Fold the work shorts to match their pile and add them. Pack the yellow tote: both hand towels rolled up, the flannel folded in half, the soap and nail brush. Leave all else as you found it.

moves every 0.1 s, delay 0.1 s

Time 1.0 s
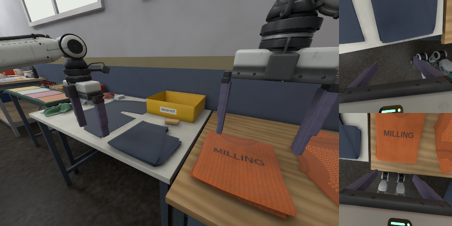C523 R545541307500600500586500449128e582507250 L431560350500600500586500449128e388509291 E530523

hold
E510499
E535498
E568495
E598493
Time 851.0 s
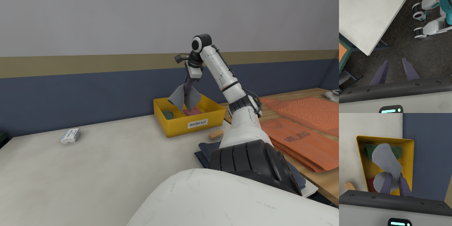C528 R523559423486588546489452587022e566551348 L399563186490598515590515459051e424538116 E434529

hold
R498501500500494496500
R496502500500488492500
R495502500500486490500
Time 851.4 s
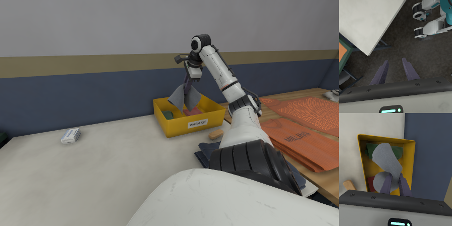C528 R522559423487588545482453586022e566551348 L399563186490598515590515460051e423538116 E434529

R495501500501485490500
R495501501501485490500
R495502501501485490500
R494502501500486490500
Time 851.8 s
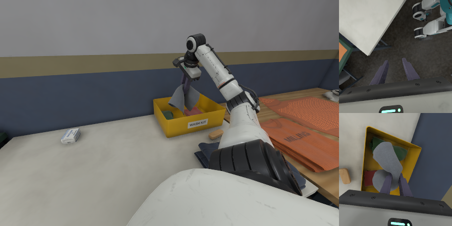C528 R520560423491590544456457579022e564548349 L399563186490598515590515460051e423538116 E434529

R495502500500486490500
R495501500501485490500
R495502501501485491500
R495501501501485491500
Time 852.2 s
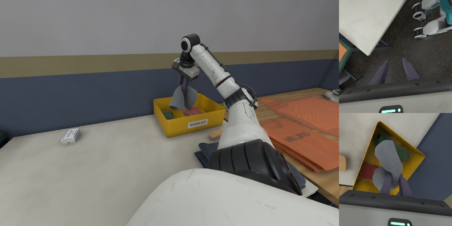C528 R518561423495590542434465566022e562546350 L399563186490598515590515460051e424538116 E434529

R495501501500485490500
R495501501500486490500
R495502501501486490500
R495502501501485490500
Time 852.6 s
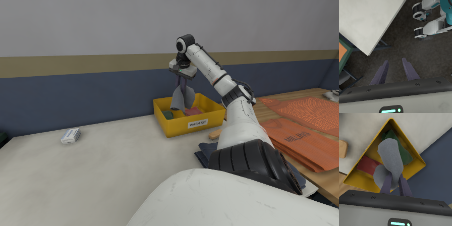C528 R516562424499591542417476550022e560543351 L399563186490598515590515460051e424538116 E434529

R495501501501485490500
R495501501501485490500
R495501501501485491500
R495501501500486491500
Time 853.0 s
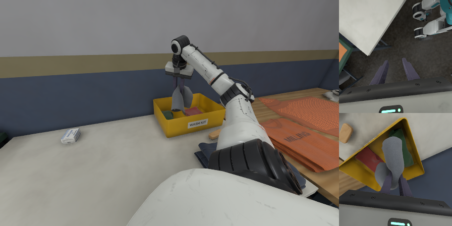C528 R514563424503590543405489529022e558542352 L399563186490598515590515460051e424538116 E434529

R495502501500486490500
R495507500500487491500
R495513499500488492500
R496516499499489492500
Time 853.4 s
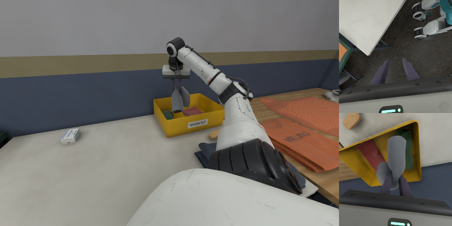C528 R511565424507589544400503509022e557541352 L399563187490598515590515460051e424538116 E434529

R496516500499489492500
R495516499499489492500
R495516499499489492500
R495516499499489492500
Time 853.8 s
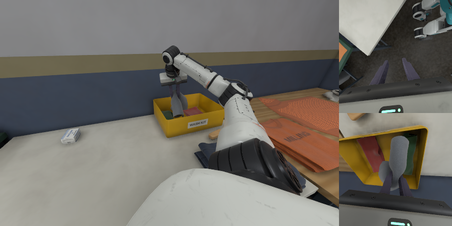C528 R509572424510589544402515492022e557541352 L399563186490598515590515460051e424538116 E434529

R496515499499489492500
R496516499499489492500
R496515500499490493500
R497509500499494495500
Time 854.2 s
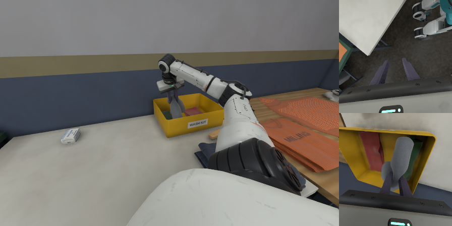C528 R508579424514588545407527476022e557542352 L399563186490598515590515460051e424538116 E434529

hold
hold
hold
hold
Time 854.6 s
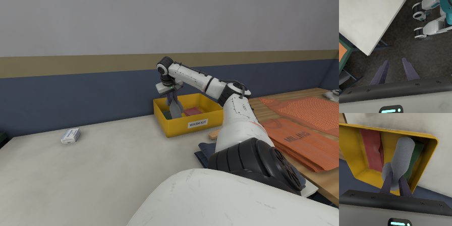C528 R507581424515588545409530473022e556541352 L399563186490598515590515460051e424538116 E434529

hold
hold
hold
hold
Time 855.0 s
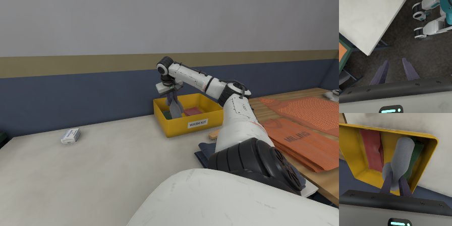C528 R507580424515588545408530473022e556541352 L399563186490598515590515460051e424538116 E434529

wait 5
R500505499
R500510499
R500512499
R500512499
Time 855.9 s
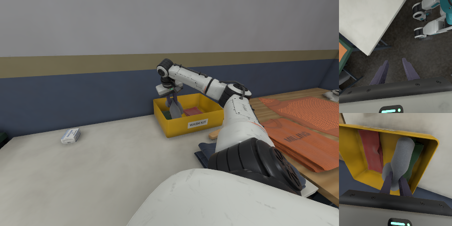C528 R507583423515588545408530473022e557542352 L399563186490598515590515460051e424538116 E434529

R501512499
R501512499
R502510501500500501500
R505507502499500501500
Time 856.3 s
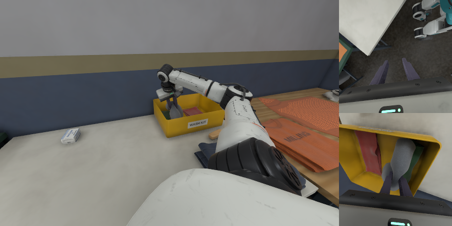C528 R507589423515588545408530473022e558543352 L399563186490598515590515460051e424538116 E434529

R507506503499500501500
R506506503499500501500
R506507503499500501500
R506507502498500501500
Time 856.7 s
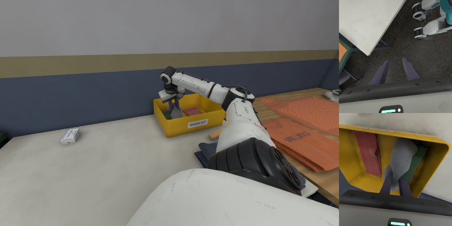C528 R510591424514589543408528473022e560545351 L399563186490598515590515459051e424538116 E434529

R506506502498500502500
R506506503
R506506503499500501500
R505507503499500501500
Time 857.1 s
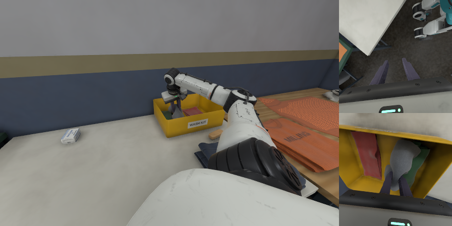C528 R513594426512590542407525472022e561547350 L399563186490598515590515460051e424538116 E434529

R505507503499500501500
R506506503499500501500
R507506503498500501500
R506506503
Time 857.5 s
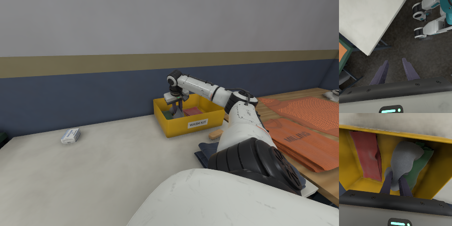C528 R515597427510591540407523472022e562548350 L399563186490598515590515460051e424538116 E434529

R503504501500501501500
R501501500
hold
hold
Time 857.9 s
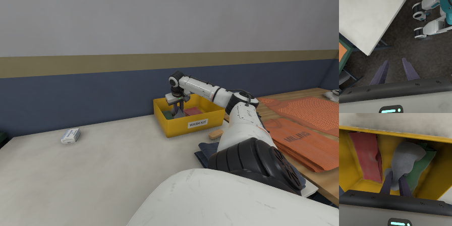C528 R516599427510592539406522473022e563548349 L399563186490598515590515460051e424538116 E434529

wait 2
R502502503499500501500
R504504505
R506505506499500502500
R506505506499500502500
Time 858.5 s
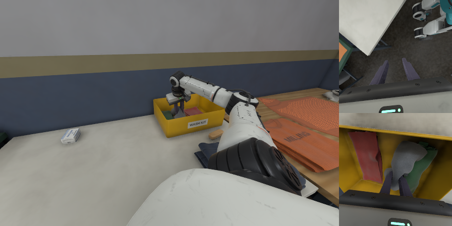C528 R517599428509592538406521472022e563548349 L399563186490598515590515459051e424538116 E434529

R506505506499500502500
R506505506
R506506505499500501500
R506506505499500502500
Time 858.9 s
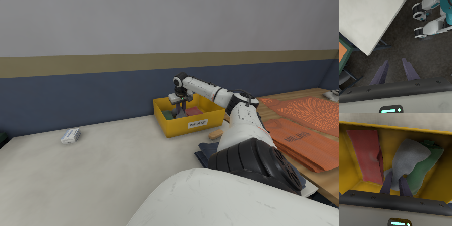C528 R520601431507593537406518472022e563549349 L399563187490598515590515459051e424538116 E434529

R506505506499501502500
R506505506499501502500
R503505505498500502500
R502506503497500502500
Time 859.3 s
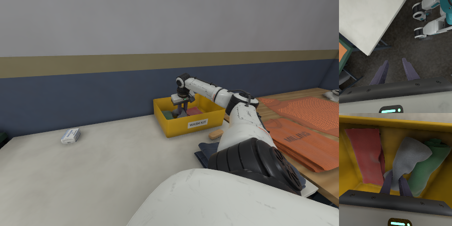C528 R523604433504594535405515473022e563549349 L399563186490598515590515460051e424538116 E434529

R501507503497501502500
R501507503497501502500
R501506503497501502500
R501506503498501502500
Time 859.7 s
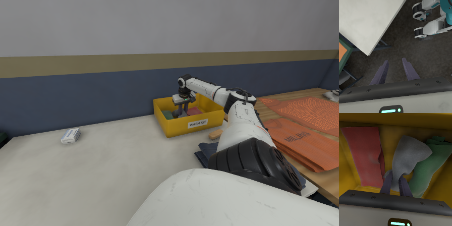C528 R523607435502595531404511473022e561547350 L399563186490598515590515460051e424538116 E434529

R501506503498500502500
R502507503497500502500
R501507503497501502500
R501506503497501502500
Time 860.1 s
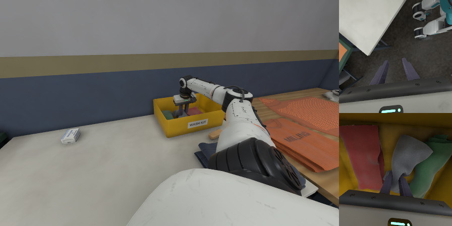C528 R524609436499596527404506473022e559545351 L399563187490598515590515460051e424538116 E434529

R502505502
hold
R501503501
hold
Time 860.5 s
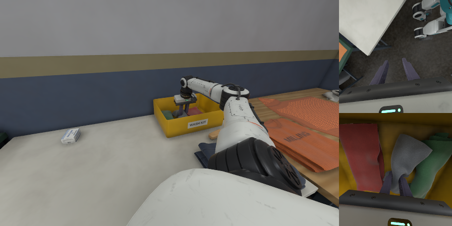C528 R524610437497597524404504474022e557544352 L399563187490598516590515460051e424538116 E434529

hold
R500501502
R498500504501500500503
R496499505
R496498505
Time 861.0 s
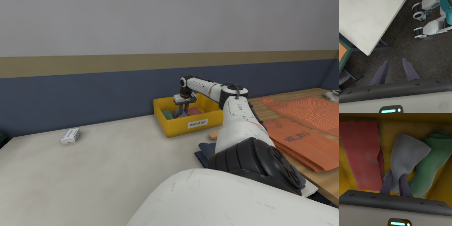C528 R523610438497597525404504474022e556543353 L399563187490598515590515460051e424538116 E434529

R496498505501500501500
R496498504501500501508
R497498502
R499498501500500500510
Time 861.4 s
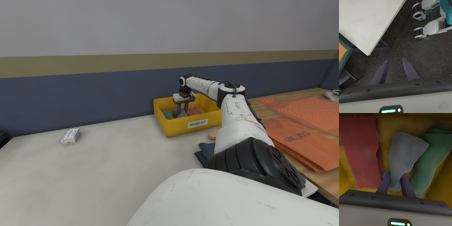C528 R522609440496597526403503474034e554541353 L399563186490598515590515460051e423538116 E434529

R500499500
R500500500500500500511
R500500500
R500499500500500501511
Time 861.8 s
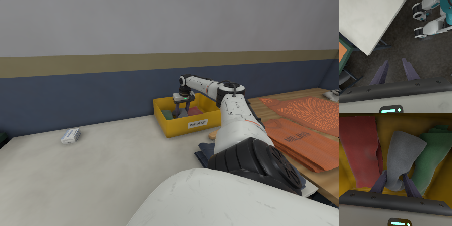C528 R521609440496597526403503474055e553541353 L399563187490598515590515459051e424538116 E434529

hold
R500500500500500500510
hold
R500499500500500500511
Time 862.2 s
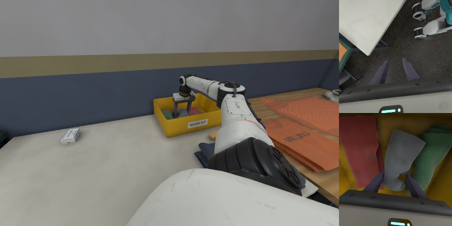C528 R521608440496597526403503474075e554541353 L399563187490598515590515459051e424538116 E434529

hold
R500498500
R500492499
R500486498
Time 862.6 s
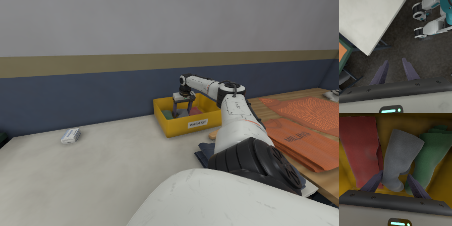C528 R522608440496597526403502474086e554541353 L399563186490598515590515459051e424538116 E434529

R501483498501501501500
R501483498501501501506
R501483498
R500483498500501500504
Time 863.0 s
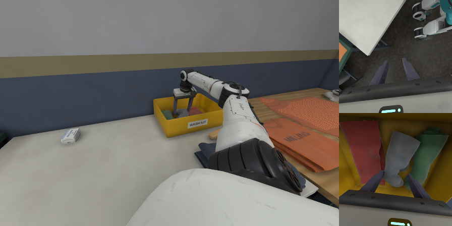C528 R522600439495596527403501475087e556542353 L399563186490598515590515460051e423538116 E434529

R500483498
R500482497500501500500
R497480493500502501500
R493478489500503502500
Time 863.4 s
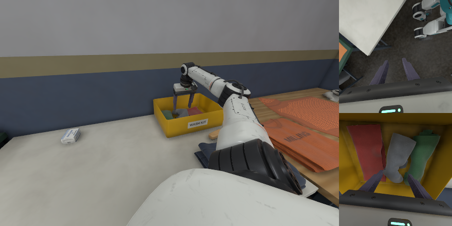C528 R522592438495596527403501477090e556541352 L399563186490598515590515460051e424538116 E434529

R491478487499503502500
R490478487499503501500
R490478487499502501500
R491479488498502502500
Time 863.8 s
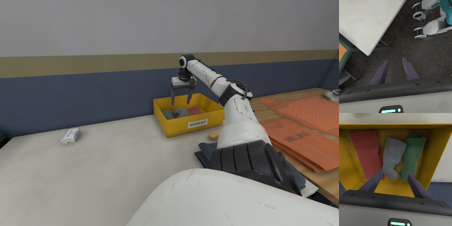C528 R518582432493596527402499481090e557542352 L399563186490598515590515460051e424538116 E434529

R495487492
hold
hold
R500501500500500500500
R500500500
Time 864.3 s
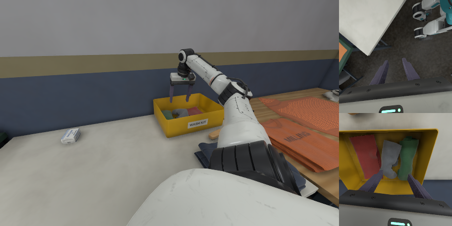C528 R516578429492596525402497482090e557540352 L399563187490598515590515459051e424538116 E434529

R500500500500502500494
R503500496499507501500
R507500491498513503488
R508500489497516504500
R508500490497517503481
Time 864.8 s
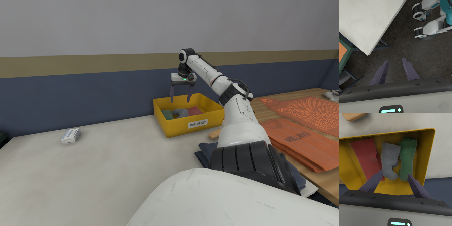C528 R517578428493597525400494493090e558542352 L399563187491598515590515459051e424538116 E434529

R508501490497517503500
R508500489497517503495
R508500489496516503500
R508500489496516503494
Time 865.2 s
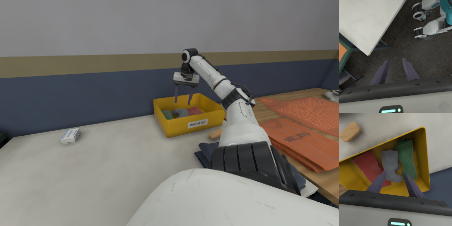C528 R521578423494597523402490519066e560546351 L399563186490598515590515460051e424538116 E434529

R508500489497516503500
R508501490497517503497
R507504492496517503500
R507507493496517503500
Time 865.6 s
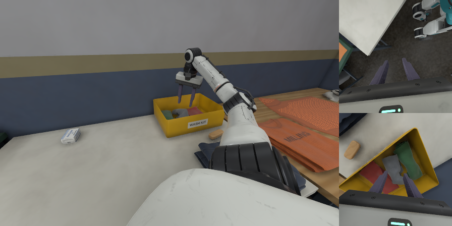C528 R524578418494598520411486543057e562550350 L399563186490598515590515460051e424538116 E434529

R506509494496516504500
R505509495496516504495
R506509495495517503500
R506509495495517503500
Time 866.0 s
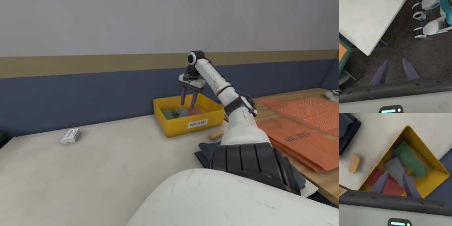C528 R527581416493599515425485565052e563553349 L399563186490598515590515460051e423538116 E434529

R506509494496517504500
R505508494496517504495
R505508495496517503500
R506509495495517503500
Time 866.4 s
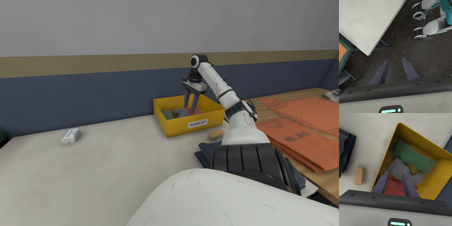C528 R529585413491599511446486583047e564557348 L399563186490598515590515459051e423538116 E434529

R506509495495516503500
R505508496496515503500e504506496
R503504497498510502500e504503497
R501501499499503501503
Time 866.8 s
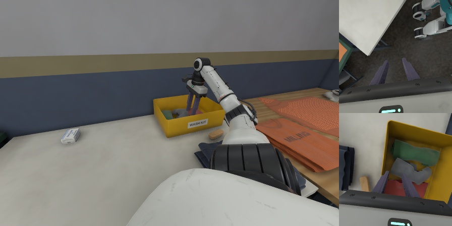C528 R531589411488599507469490594047e565560347 L399563186490598515590515459051e424538116 E434529

R500500500500500500500
hold
hold
R500500500500500500495
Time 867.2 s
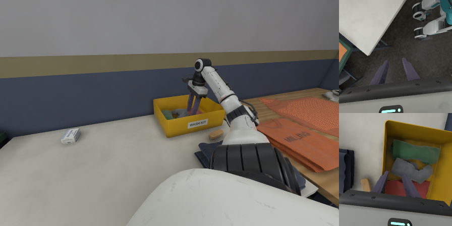C528 R532589411488599507472490595050e565560346 L399563186490598515590515460051e424538116 E434529

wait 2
R498501503501493499514
R497502506502486497507
R497503507503483497500
R497502507503483497515
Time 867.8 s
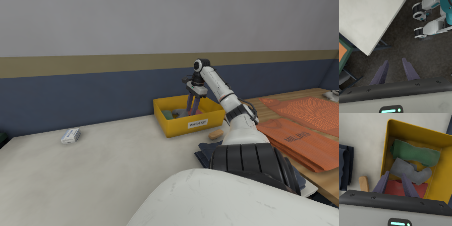C528 R531590412489599507462489592049e565559347 L399563186490598515590515460051e424538116 E434529

R497503507503484497500
R496502507503484497506
R496502507503484497500
R497502507503483497507
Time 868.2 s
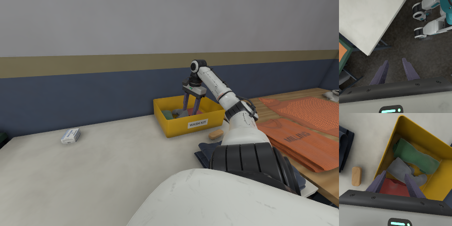C528 R530591415492599509439488579070e564556348 L399563186490598515590515460051e424538116 E434529

R497503507503483497500
R496502508503484497506
R496502508503484497500
R497502507503484497507
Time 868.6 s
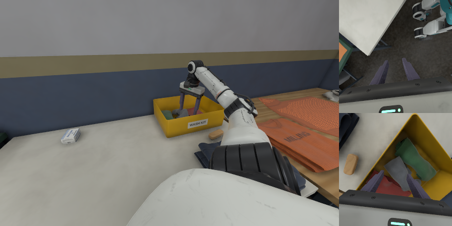C528 R528592418494599511421489560083e563554349 L399563186490598515590515460051e424538116 E434529

R497502507503484497500
R497503507503484497500
R497506505502484498500
R498509503500485498500
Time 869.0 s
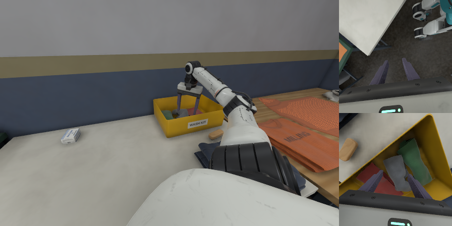C528 R527593422496599514408491539090e562552349 L399563186490598515590515460051e424538116 E434529

R498511502499486498500
R498511502499486498500
R499511502499485498500
R499511502499485498500
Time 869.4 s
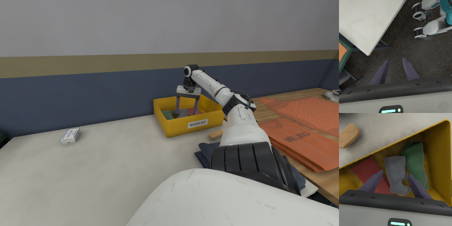C528 R526597423496599512402494517090e561550350 L399563186490598515590515460051e424538116 E434529

R499511502499486498500
R498509502500487498500
R499505501500492499500
R500502500500497500500
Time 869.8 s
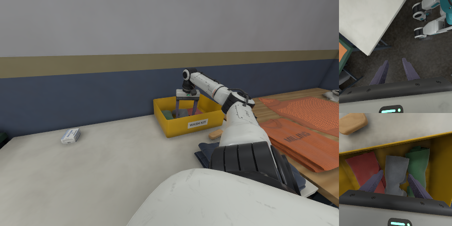C528 R525602423497599510400498496090e560549351 L399563186490598515590515460051e424538116 E434529

hold
hold
R499504504
R499507508500500500503
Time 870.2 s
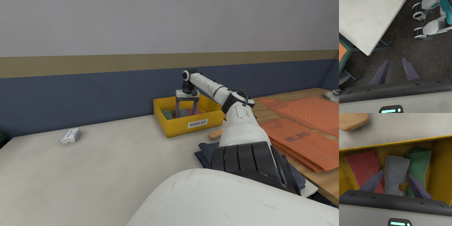C528 R525603423497599510400498493090e560549351 L399563186490598515590515460051e424538116 E434529

R499508509500499500500
R499508508500499500500
R500508505500500500496
R500509502
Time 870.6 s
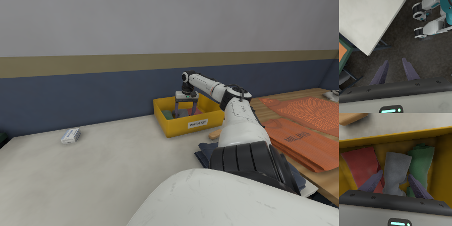C528 R525606427497600509400498492093e558544352 L399563186490598515590515460051e424538116 E434529

R500510501
R500510500500500500505
R500510500
R500509500
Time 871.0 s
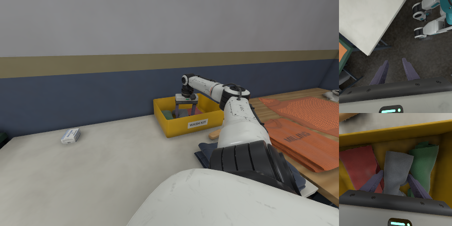C528 R525610427497600509400498492088e557544352 L399563186490598515590515460051e424538116 E434529

R500506500
hold
hold
R500500500500500500491
